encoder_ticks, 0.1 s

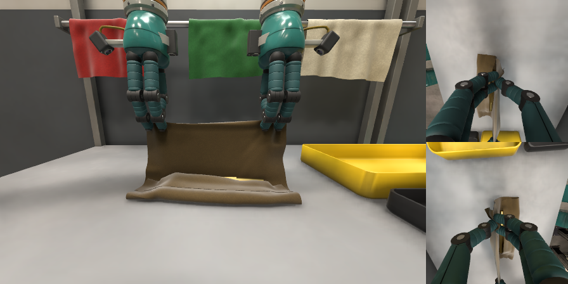R joints 112 58 -67 110 -79 95 78, 449 -98 114, 0 0 -100, -100 0 0, 0, tips 0 -8 145, 12 2 146, -12 3 146. L joints 112 57 -67 109 -79 96 78, 452 97 115, 1 0 -100, 100 -1 1, 0, tips 0 5 146, 12 -5 147, -12 -6 148. Torso joints 412. Base. Head 0 13. Camera 193 0 135, 98 0 -22, 0 -100 0
3321,2704,1281,3297,1155,3133,2939,0,0,-8,145,12,2,146,-12,3,146,3322,2701,1283,3294,1149,3136,2931,0,0,5,146,12,-5,147,-12,-6,148,412,0,0,2048,2049,2191

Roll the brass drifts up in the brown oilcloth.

3324,2714,1289,3333,1168,3135,2968,0,0,12,134,12,-13,138,-12,-12,138,3325,2712,1291,3330,1164,3139,2960,0,0,-17,133,12,13,138,-12,13,138,412,0,0,2048,2049,2192
